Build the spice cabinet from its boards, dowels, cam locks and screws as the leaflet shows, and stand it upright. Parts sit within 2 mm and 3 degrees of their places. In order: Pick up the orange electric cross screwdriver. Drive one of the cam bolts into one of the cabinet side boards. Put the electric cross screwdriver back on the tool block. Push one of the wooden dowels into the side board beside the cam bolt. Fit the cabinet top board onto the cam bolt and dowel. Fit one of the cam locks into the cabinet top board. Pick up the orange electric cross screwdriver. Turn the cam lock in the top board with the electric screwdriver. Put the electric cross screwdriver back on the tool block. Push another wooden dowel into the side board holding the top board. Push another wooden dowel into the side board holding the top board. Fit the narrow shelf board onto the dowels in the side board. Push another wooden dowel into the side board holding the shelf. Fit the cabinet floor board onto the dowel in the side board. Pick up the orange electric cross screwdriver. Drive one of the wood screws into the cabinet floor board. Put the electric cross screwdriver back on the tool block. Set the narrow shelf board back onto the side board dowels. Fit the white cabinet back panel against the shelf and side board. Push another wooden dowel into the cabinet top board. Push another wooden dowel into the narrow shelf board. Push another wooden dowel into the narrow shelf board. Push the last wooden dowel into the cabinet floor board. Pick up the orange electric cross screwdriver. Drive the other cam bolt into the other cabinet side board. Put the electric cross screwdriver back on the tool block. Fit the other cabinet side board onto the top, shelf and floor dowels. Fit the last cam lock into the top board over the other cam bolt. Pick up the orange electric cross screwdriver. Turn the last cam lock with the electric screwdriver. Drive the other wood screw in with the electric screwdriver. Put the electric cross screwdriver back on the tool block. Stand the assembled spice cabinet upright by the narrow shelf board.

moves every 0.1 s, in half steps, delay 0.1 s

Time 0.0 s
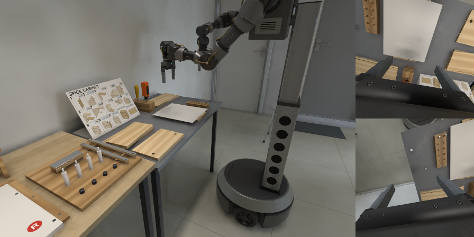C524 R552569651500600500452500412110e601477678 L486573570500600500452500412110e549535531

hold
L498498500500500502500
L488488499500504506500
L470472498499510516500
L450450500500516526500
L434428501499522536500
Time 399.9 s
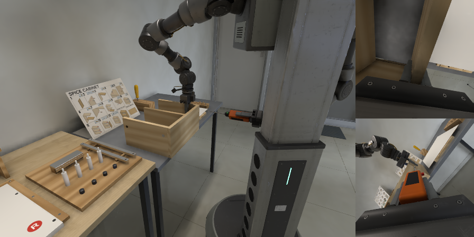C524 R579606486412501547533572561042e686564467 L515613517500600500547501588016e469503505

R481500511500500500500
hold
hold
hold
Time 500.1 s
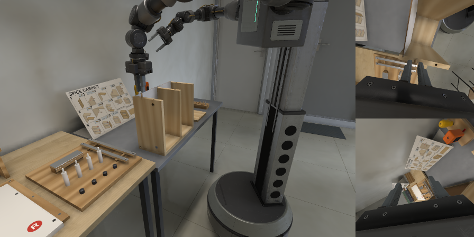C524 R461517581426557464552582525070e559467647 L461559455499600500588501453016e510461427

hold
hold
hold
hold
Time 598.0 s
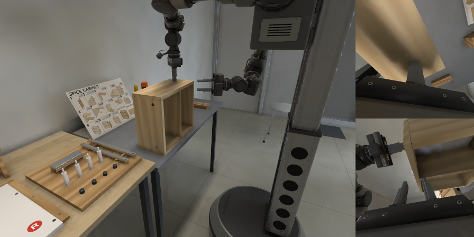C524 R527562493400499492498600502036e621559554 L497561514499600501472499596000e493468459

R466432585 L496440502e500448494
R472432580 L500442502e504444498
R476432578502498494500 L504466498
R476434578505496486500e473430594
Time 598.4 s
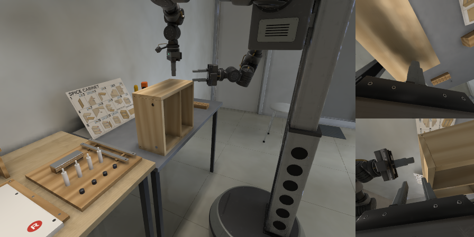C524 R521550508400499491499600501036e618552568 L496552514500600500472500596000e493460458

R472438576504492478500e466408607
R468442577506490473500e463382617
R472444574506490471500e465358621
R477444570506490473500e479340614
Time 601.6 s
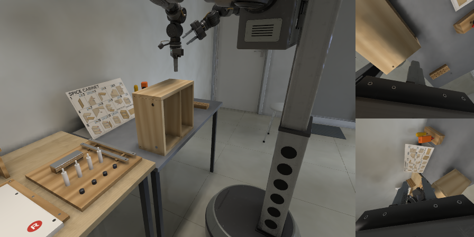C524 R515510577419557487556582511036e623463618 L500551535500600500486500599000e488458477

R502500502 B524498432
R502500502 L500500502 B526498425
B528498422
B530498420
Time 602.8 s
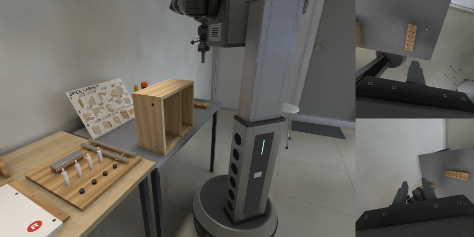C524 R591510641429557542550582473036e699463604 L552551618500600500552500585000e506458579

B522498441
B519499448
R498498498 B516499457
L496500498 B513499464
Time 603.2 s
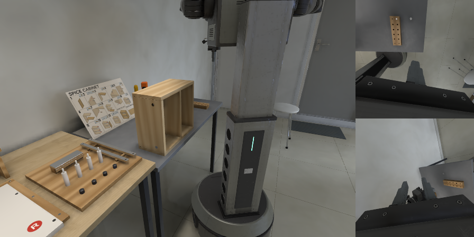C524 R615510647437557553544582465036e717463593 L573551632500600500566500575000e521458603

B510499472
R496500498 B506499482
L498498498 B503499491
R496498498 L496498496
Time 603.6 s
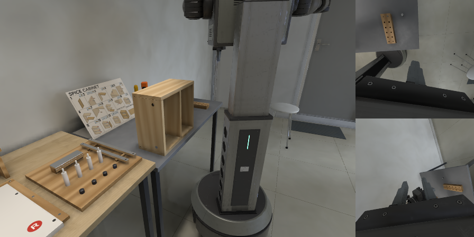C524 R625510649441557557542582462036e724463586 L582551636500600500571500570000e530458612

L496498498
hold
hold
hold
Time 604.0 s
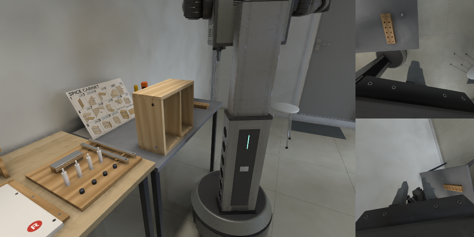C524 R624510649441557558542582462036e724463586 L582550636500600500571500570000e530458613

L478534504502474498528 B500500500
L452570506506448496500
L436590505506436496500
L434588505506434494500
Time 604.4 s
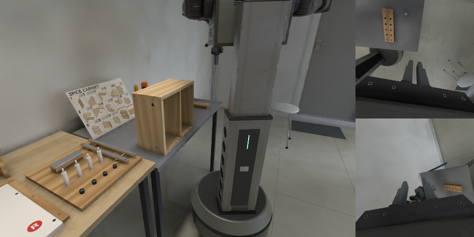C524 R625510649441556558542582462036e724463586 L576559637501600503553497585018e525464614

L438588507506434494500
L442586506506436494500
L444584504503436492500
L440586505503436492500e444566480
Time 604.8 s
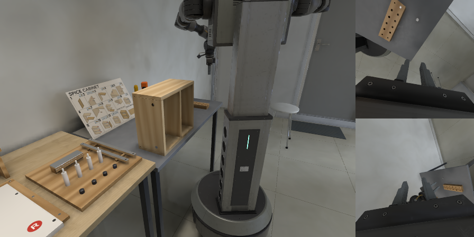C524 R624510649441557558542582462036e724463586 L563578638504600507508493599028e513479613

L440586507503438492500e450560478
L438588507503436490500
L440586507503436488500
L442584506503436488500
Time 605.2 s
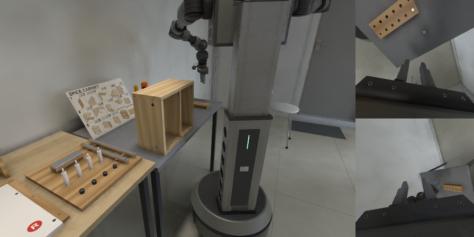C524 R624510649441557558542582462036e724463586 L551596640506599511463492592028e502494608

L440586505503436488500
L442586504503436488500
L440586507501438488500
L444582506501442486500e483558463
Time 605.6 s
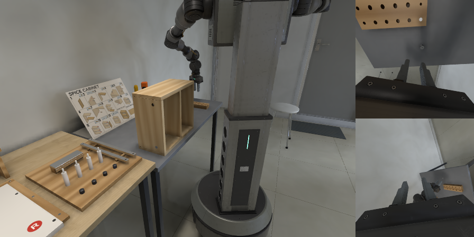C524 R624510649441557558542582462036e724463586 L539614641508598516425496566028e493508600

L464562507501462490500
L490538505
L506524506502498500500
L506522504
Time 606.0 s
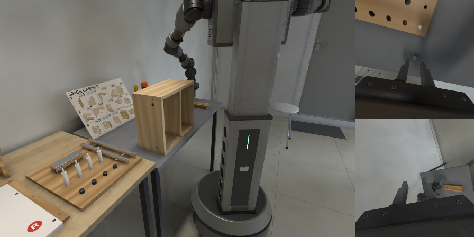C524 R624510649441557558542582462036e724463586 L533626642510598518412500547028e493517595

L504514504
hold
hold
hold
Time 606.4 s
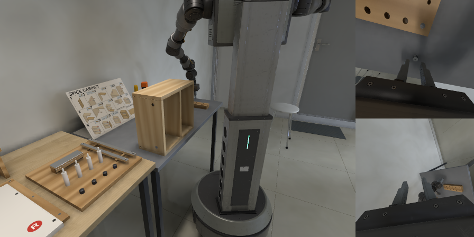C524 R624510649441557558542582462036e724463586 L533628643510598518412500547028e495519594

L500510500
L500522502
L502528502
L502524504500500500472
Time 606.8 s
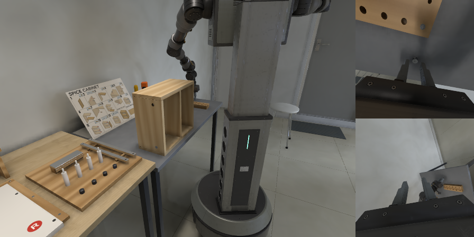C524 R624510649441557558542582462036e724463586 L533631643510598518412500547028e497521594

L502516502
hold
hold
L498498500
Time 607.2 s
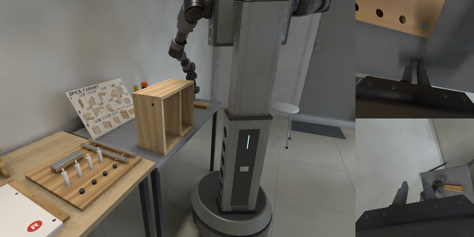C524 R625510649441557558542582462036e724463586 L534633643510598518412500547013e500523594

L498482496
L496464494
L493454492
L493448492502504500500e460464507
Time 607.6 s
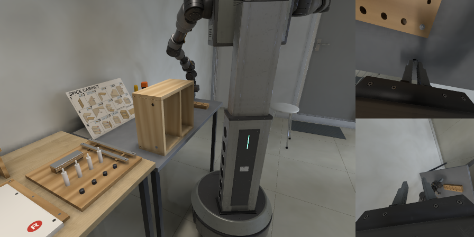C524 R624510649441557558542582462036e724463586 L533629643510598518412500547013e496521594

L486430501508516499500e440448505
L475410512518530501500e422436500
L469400516522538502500
L469396518524540502500
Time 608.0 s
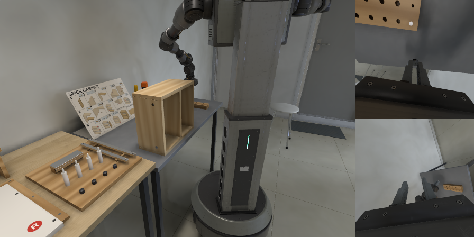C524 R625510649441557558542582462036e724463586 L530616643511596524417496556013e484511594

L471398516524540504500
L469398518525538506500
L471398518527538506500e440434476
L469398518527538508500
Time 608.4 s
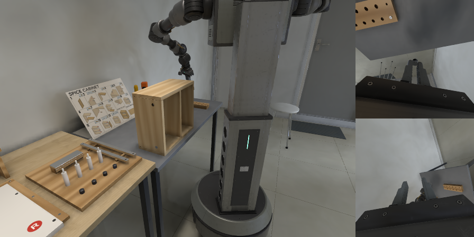C524 R624510649441557558542582462036e724463586 L523592647518591538439480577013e469497591

L469398518527536510500
L469398518527534510500
L471396518529534512500
L469396516529534514500e453446457
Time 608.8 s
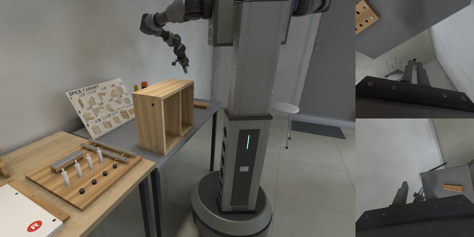C524 R624510649441557558542582462036e724463586 L518573650522585549459463583013e457485584

L469396516529534514500e459448457
L471396518529532514500
L471396516531530516500
L469396516531530518500
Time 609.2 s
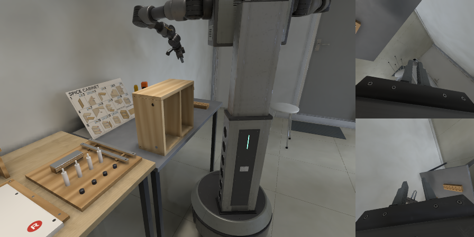C524 R624510649441557558542582462036e724463586 L511549654528574561487440579013e448474575

L469396516532528520500
L469396516532526520500e475468456
L469396516532526520500e477468456
L471404514530524520500
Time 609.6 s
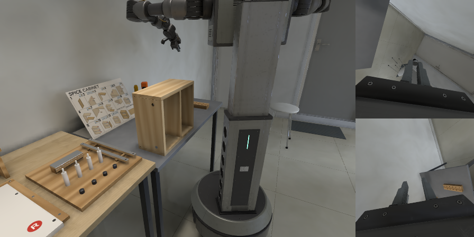C524 R624510649441557558542582462036e724463586 L504527658531563571512423563013e441468565

L483436509519514513500
L494476504508506505500
hold
hold
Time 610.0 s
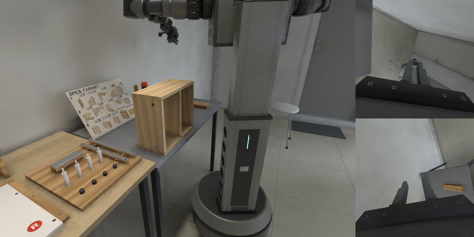C524 R624510649441557558542582462036e724463586 L501516659533557575524418552013e439465559

hold
hold
hold
L502500498
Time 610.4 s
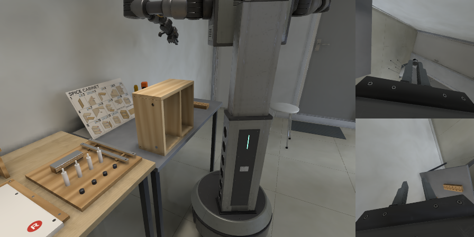C524 R624510649441557558542582462036e724463586 L501516660533557575523418552013e439465559

hold
hold
hold
B498500495
B490500482
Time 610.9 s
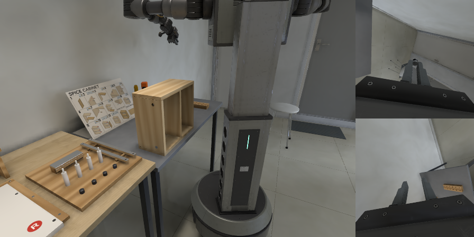C524 R624510649441557558542582462036e724463586 L501516659533557575523418552013e439465559

L502498500 B481501463
R505496492 B472501446
R511494487 L509492491 B468502438
B467502437
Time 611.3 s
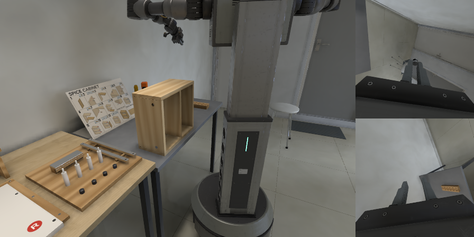C524 R637510639447557563538582458036e731463567 L515517661540557571528418550013e444465566

B472502444
B479501461
R491504511 L493506509 B489500481
R491504513 L491506509 B496500498
